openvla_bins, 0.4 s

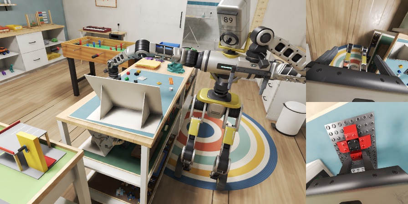R -277 -76 1363, -5 87 50, 43 -43 80, 31. L 379 -55 778, -5 87 50, -94 -21 27, 110. Base. Camera 667, 5 -87 -50

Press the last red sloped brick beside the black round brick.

125 131 130 129 128 129 0 128 128 128 128 128 128 255 128 128 128
